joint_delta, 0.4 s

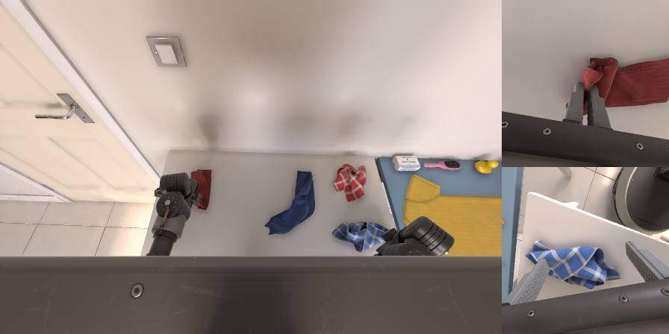R joints -15 -8 36 118 12 -101 -79, 235 -421 863, 0 0 -100, -51 86 0, 110. L joints -1 -3 -5 90 12 -82 70, 430 223 795, 13 -3 -99, 97 -22 13, 7. Torso joints 929. Base. Head 0 60. Camera 117 0 1608, 50 0 -87, 0 -100 0

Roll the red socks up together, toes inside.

L583522445429536381549498 B500500500
